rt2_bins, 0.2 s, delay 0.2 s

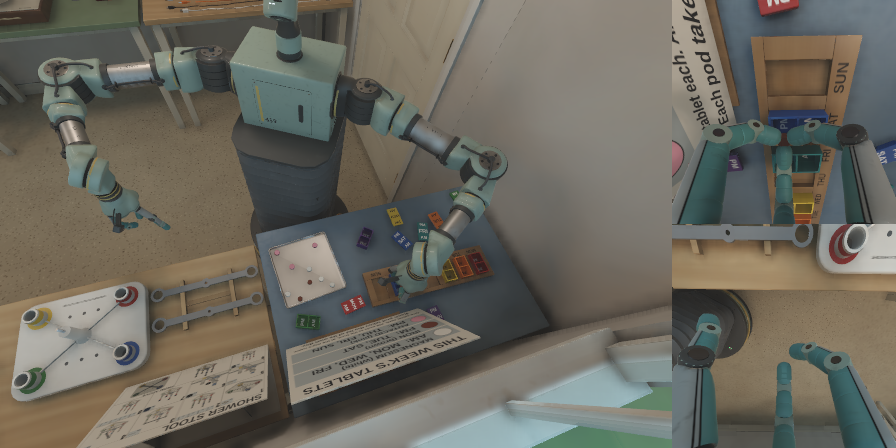R 443 -365 99, 0 0 -100, 1 -100 0, 62, tips 0 -85 146, 13 8 147, -14 8 147. L 433 458 47, 0 0 -100, -54 -84 0, 9, tips 0 13 131, 11 -6 131, -11 -6 131. Base. Camera 759 252 959, -47 -4 -88, -22 97 7

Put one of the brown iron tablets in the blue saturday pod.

0 128 128 128 128 128 128 145 128 128 128 128 128 128 128 128 128 128 128 126 128 128 128 255 128 128 128 128 128 128 128 128 128 128 128 128
